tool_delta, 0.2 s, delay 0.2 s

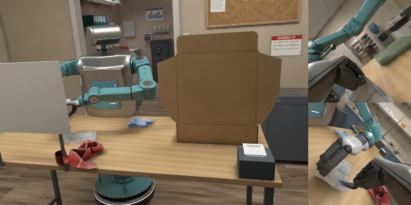R -499 406 1249, 0 100 0, 100 0 -9, 0, tips 13 43 125, 22 48 125, 4 51 126. L -511 419 1345, -49 87 10, 86 50 -10, 0, tips 15 -42 123, 21 -56 125, 4 -55 125. Base. Camera 536, -2 27 96, 100 7 0

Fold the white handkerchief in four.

R498491515500500500500t504511496i499492497m501495497 L497499517500500500500t500495499i500506498m500502499 B500500500
